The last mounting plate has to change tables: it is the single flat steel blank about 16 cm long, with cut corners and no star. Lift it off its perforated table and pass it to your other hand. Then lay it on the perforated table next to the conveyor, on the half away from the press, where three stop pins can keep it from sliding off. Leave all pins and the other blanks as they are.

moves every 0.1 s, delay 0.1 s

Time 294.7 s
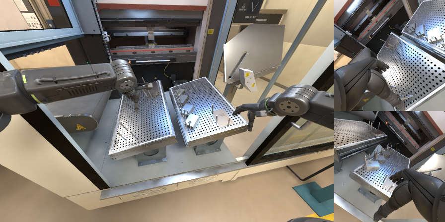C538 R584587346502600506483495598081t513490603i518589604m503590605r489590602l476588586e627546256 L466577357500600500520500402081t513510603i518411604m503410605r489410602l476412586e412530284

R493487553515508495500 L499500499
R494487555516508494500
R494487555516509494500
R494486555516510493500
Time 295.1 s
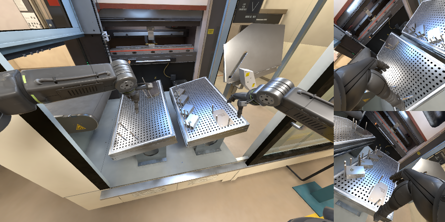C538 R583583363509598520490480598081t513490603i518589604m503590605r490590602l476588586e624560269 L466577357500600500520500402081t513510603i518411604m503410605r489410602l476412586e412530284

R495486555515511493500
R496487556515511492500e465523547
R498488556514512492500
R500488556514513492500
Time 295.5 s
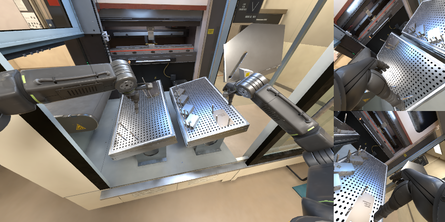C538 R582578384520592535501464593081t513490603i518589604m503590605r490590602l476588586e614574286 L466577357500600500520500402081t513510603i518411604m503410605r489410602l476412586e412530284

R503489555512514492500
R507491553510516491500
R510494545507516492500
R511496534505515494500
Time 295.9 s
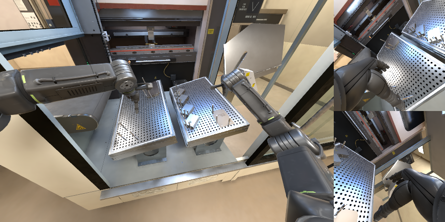C538 R585575406536584540515452586081t513490603i518589604m503590605r490590602l476588586e595576303 L466577357500600500520500402081t513510603i518411604m503410605r489410602l476412586e412530283

R509497520503510496500
R505498508
R502498501501502498500
hold
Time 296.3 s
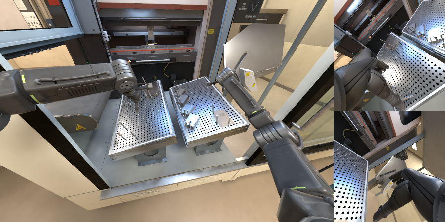C538 R588575411542582539521450584081t513490603i518589604m503590605r490590602l476588586e590575307 L466577356500600500520500402081t513510603i518411604m503410605r489410602l476412586e412530283

hold
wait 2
R499498498
R499497497
hold
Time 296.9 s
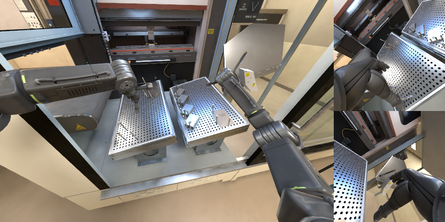C538 R588574411543582539521449583081t513490603i518589604m503590605r490590602l476588586e590575307 L466577357500600500520500402081t513510603i518411604m503410605r489410602l476412586e412530283

hold
hold
R499499498
R499503498e499503501 L499503498e501505501
R499510498e499510501 L499510498e501512501
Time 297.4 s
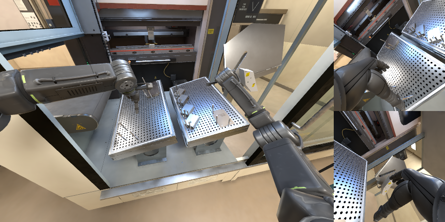C538 R588574411543582539521449583081t513490603i518589604m503590605r490590602l476588586e590575307 L466577357500600500520500402081t513510603i518411604m503410605r489410602l476412586e412530284

R499518499e498518501 L499519498e501521501
R499525499e498525501 L500527499e501527502
R499530499e498528501 L500531499e500530502
R499529498e498528500 L499530499e500529502
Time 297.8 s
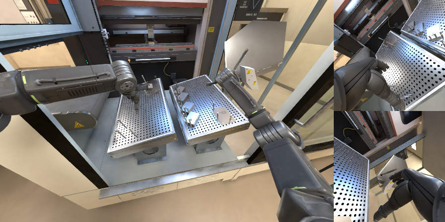C538 R588575411543582539521449583081t513490603i518589604m503590605r490590602l476588586e590575307 L466578356500600500520500402081t513510603i518411604m503410605r489410602l476412586e412531284

R499525498e498525501 L499524499e500525501
R499521498e498522501 L499521499e501523501
R499520498e498521502 L499520498e501523501
R500520499e498522502 L499522498e501524501
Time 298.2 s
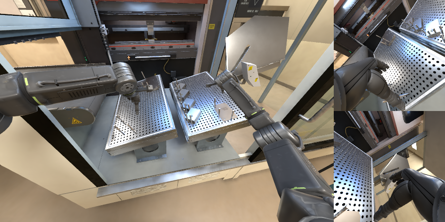C538 R588576411543582539521449583081t513490603i518589604m503590605r490590602l476588586e590575307 L466578357500600500520500402081t513510603i518411604m503410605r489410602l476412586e412530284

R500523499e498524502 L499524499e501525501
R499522499e498524502 L499522499e501525501
R499517498e497521502 L500517499e502522500
Le501514500
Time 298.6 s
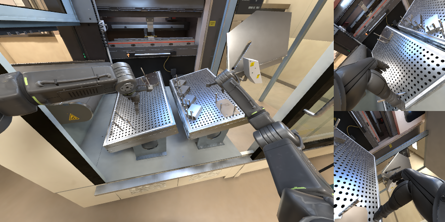C538 R588576411543582539521449583081t513490603i518589604m503590605r490590602l476588586e590574307 L466578357500600500520500402081t513510603i518411604m503410605r489410602l476412586e412530284

hold
hold
hold
hold
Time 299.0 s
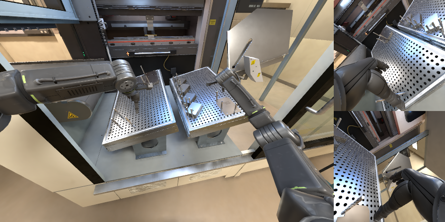C538 R588574411543582539521449583081t513490603i518589604m503590605r490590602l476588586e590575307 L466577357500600500520500402081t513510603i518411604m503410605r489410602l476412586e412530284

R501509498499505501500
R503518496498511503500
R504527495497516504500
R505532494497519505500
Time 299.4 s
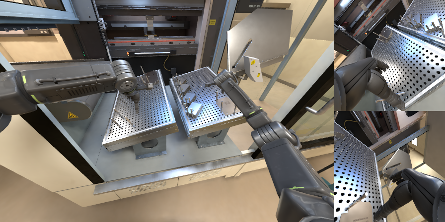C538 R589578410544583534529451582081t513490603i518589604m503590605r490590602l476588586e589576308 L466577357500600500520500402081t513510603i518411604m503410605r489410602l476412586e412530284

R506535493496520505500
R506536493496521505500
R507536494497521504500e465513511
R508539494497521504500e458516511
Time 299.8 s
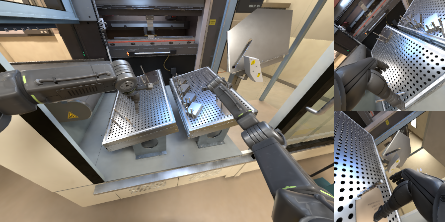C538 R592593408545588517555458572081t513490603i518589604m503590605r490590602l476588586e579580311 L466577357500600500520500402081t513510603i518411604m503410605r489410602l476412586e412530284

R508540494496519503500
R507537495496516502500
R505526497498511501500
R504515498499507500500
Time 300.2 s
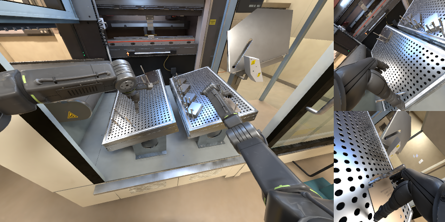C538 R595605406544590505569463562081t513490603i518589604m503590605r490590602l476588586e570582313 L466577357500600500520500402081t513510603i518411604m503410605r489410602l476412586e412530284

R502507498
hold
hold
hold
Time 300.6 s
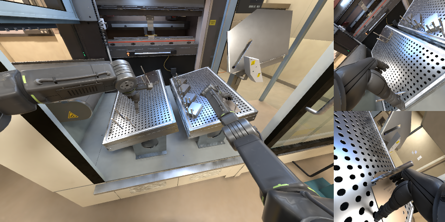C538 R595607407544590502572464559081t512490603i518589604m503590605r490590602l476588586e567579316 L466577357500600500520500402081t513510603i518411604m503410605r489410602l476412586e413530284

Rt502499500
hold
R506502499
R510500500500498498500
R517498502499495496500t502500500
R522496503498491496500
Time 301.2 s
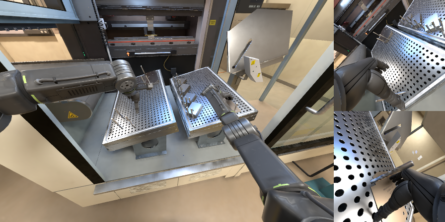C538 R596607407543590502572464559081t513487602i518589604m503590605r490590602l476588586e567579316 L466577357500600500520500402081t513510603i518411604m503410605r489410602l476412586e413530284

R525494504498486497500t499506502
R526494504498481499500t498510504
R525494505499479501500t497512504 L501499499
R523495505500478503500t495513505
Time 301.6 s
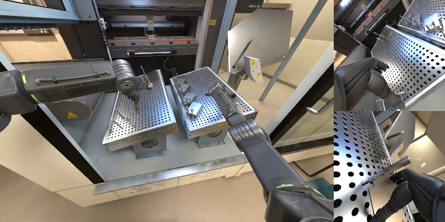C538 R603605409545589505562465570081t517482600i518589604m503590605r490590602l476588586e574580313 L466577357500600500520500402081t513510603i518411604m503410605r489410602l476412586e413530284

R519496505501478504500t494515505 L500500499
R518496504501477505500t493515505
R516496504501477506500t493515504
R515496504501479506500t493515504
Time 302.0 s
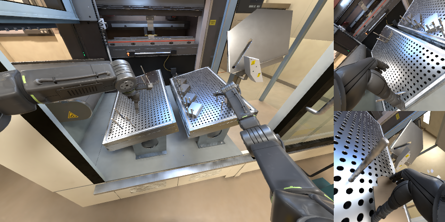C538 R609603411537592515543469585081t516485602i518589604m503590605r489590602l476588586e583581310 L466577357500600500520500402081t513510603i518411604m503410605r489410602l476412586e413530284

R510494503502484504500t493514503
R504491502502489501500t493513503
R497489503501489499500t493511502
R493488504500486498500t494507501
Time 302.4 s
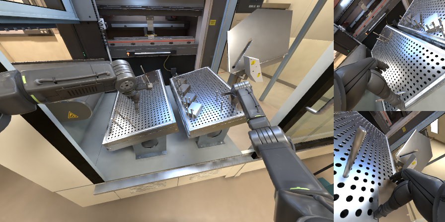C538 R612601413528594522527471592081t513494605i518589604m503590605r490590602l476588586e587580308 L466577357500600500520500402081t513510603i518411604m503410605r489410602l476412586e412530284

R492490505499484497500t496502500
R493494505499486498500t502494499
R495497503499491499500t505490498 L499499499
R497498501500495499500t505491498
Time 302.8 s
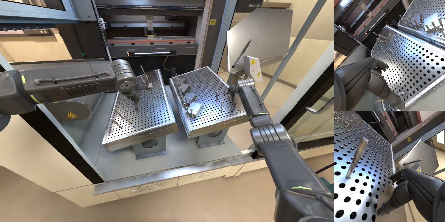C538 R609599415526593525510472595078t508499605i518589604m503590605r490590602l476588586e587577308 L466577356500600500520500402081t513510603i518411604m503410605r489410602l476412586e412530284

R499499499
hold
hold
Rt500497499
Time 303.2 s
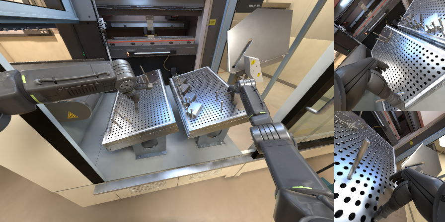C538 R609599415526593526506472596081t512490603i518589604m503590605r490590602l476588586e587577309 L466577357500600500520500402081t513510603i518411604m503410605r489410602l476412586e412530284

Rt499489495
Rt499486493
hold
hold
Rt500498499
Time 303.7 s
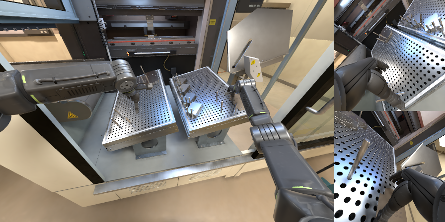C538 R609599415526593526506472596081t511476597i518589604m503590605r490590602l476588586e587577309 L466577357500600500520500402081t513510603i518411604m503410605r489410602l476412586e412530284

hold
R499499498
hold
hold
R501500501501505501500
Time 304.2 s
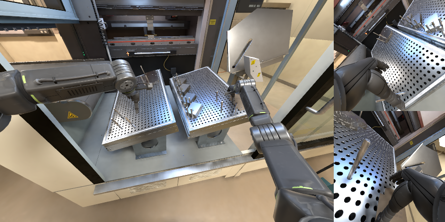C538 R609599415526593526506472596081t512476597i518589604m503590605r490590602l476588586e587577309 L466577357500600500520500402081t513510603i518411604m503410605r489410602l476412586e412530284

R503502504501510502500
R504506505501511503500
R504509503500509502500
R503510500500506501500
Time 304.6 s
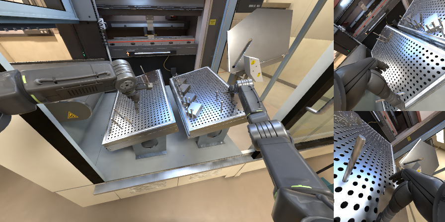C538 R610600417526594524515471595081t512475597i518589604m503590605r490590602l476588586e584574311 L466577357500600500520500402081t513510603i518411604m503410605r489410602l476412586e412530284

R503509497499503500500
R502506494497502501500
R503505490495501501500t498501500
R504506484496501501500t498500500m500498500
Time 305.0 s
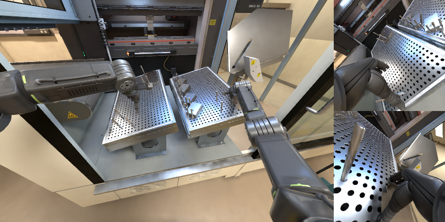C538 R611603417525594521521474594081t511476597i518589604m504592605r490590602l476588586e582572312 L466577357500600500520500402081t513510603i518411604m503410605r489410602l476412586e412530284

R505506477t499500500m499494501
R506506472498500500500t501500500m499490502
R507507470t502499500
R507507470t501500500
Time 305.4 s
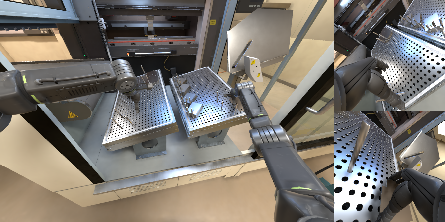C538 R613603411526595519521475595081t511476597i518590604m504594604r490592602l476588586e589580307 L466577357500600500520500402081t513510603i518411604m503410605r489410602l476412586e412530284

R507507470t499500500
R507507470497500501500t496499499m499491502 L500500499
R507507470
R506506473t497501500
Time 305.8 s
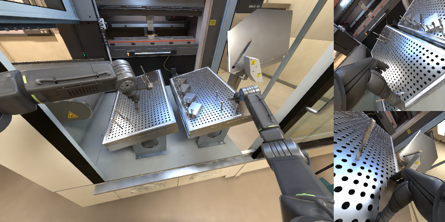C538 R615604400526595519521476595081t512476597i518590604m504593604r490591602l476588586e600588296 L466577357500600500520500402081t513510603i518411604m503410605r489410602l476412586e413530284

R505505477498499501500e517503481
R503502485m499490502
R501497492498500501500t498501501
R498491497
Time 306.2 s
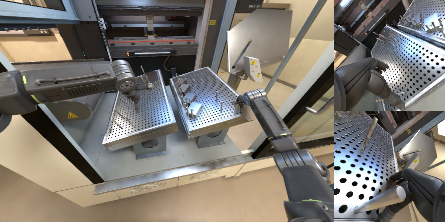C538 R616605393526595519520476595081t511477597i518589604m504592604r490590602l476588586e604589291 L466577357500600500520500402081t513510603i518411604m503410605r489410602l476412586e412531284

R496486499t497501500m500494501
R494484499
R494484499
R496488499
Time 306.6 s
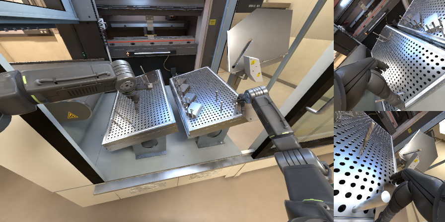C538 R614601393525595517520477595081t508479598i518589604m503585606r490590602l476588586e603587292 L466577357500600500520500402081t513510603i518411604m503410605r489410602l476412586e412530284

R498494499
hold
L500499499
hold
R500498497t505513506i500497501m500498500r500497500l500498501
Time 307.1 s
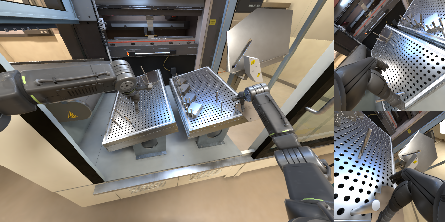C538 R614599393525595517520478595081t508478598i518589604m503585606r490590602l476588586e603587292 L466577357500600500520500402081t513510603i518411604m503410605r489410602l476412586e412530284

R502497491505499498500t505519507i500492501m500492500r500491500l500494503
R505495484511498497500t504521506i500488501m500489500r500488500l500492504
R509493477516497496500t501515502i500488500m500489500r500488500
R510492473519496495500t500510500i500489500m500488500r500488500l500494503
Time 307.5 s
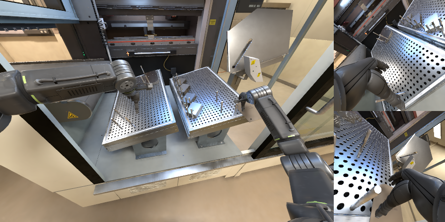C538 R616598389527592528518467593063t512500605i518577605m503574606r490578602l476581589e609589284 L466577357500600500520500402081t513510603i518411604m503410605r489410602l476412586e412530284

R510493470520495494500t500507500i500489500m500488500r500488500l501491502
R508494470521494494500t500507500i500488500m500495500r500488500l501487502
R508496470521494494500t500509500i500495500m500495500r500495500l500488501
R508498469521494494500t500510500i500495500r500496500l500496500
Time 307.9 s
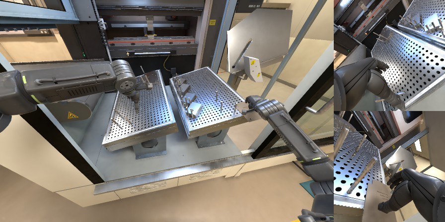C538 R619595381531582549510446583045t512508605i518565605m504565606r490565602l477569592e616591270 L466577357500600500520500402081t513510603i518411604m503410605r489410602l476412586e412530284

R508501468521494494500t501503499i500497499m500496499r500498500l500497500
R508503467521495494500t502517497i500488498m500494498
R507507467521495494500t500502500i500499500m500500499
R506511469521495494500t501512498i500495499m500498499
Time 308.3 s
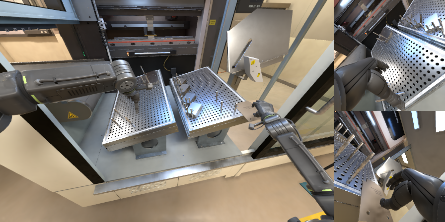C538 R621595371531564571500426567026t513520604i518557604m504559604r490563602l477565592e615601254 L466577357500600500520500402081t513510603i518411604m503410605r489410602l476412586e412531284

R507515473521495494500t499495501i500505501m500503501
R507518477521495494500
R508521482521496495500
R508523487521497495500i500502500
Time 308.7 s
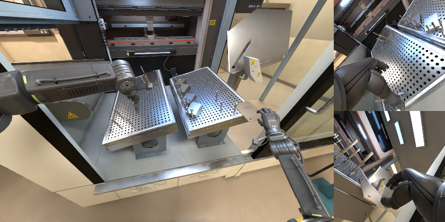C538 R624599362529541586490411546030t513519604i518561605m504562605r490563602l477564592e604614242 L466577357500600500520500402081t513510603i518411604m503410605r489410602l476412586e412531284

R507523492519498496500
R505520496516498496500t500499500
R503513498510499498500
hold
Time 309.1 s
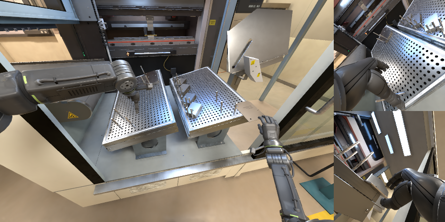C538 R627607360528519594485404524033t512517604i518562605m504562605r490563602l477564592e592623244 L466577357500600500520500402081t513510603i518411604m503410605r489410602l476412586e412531284

hold
hold
R499498510503499499500t500503500i500498500m500497500r500497500l500499500
R499497521506498498500t500505500i500496500m500495500r500495500l500497500
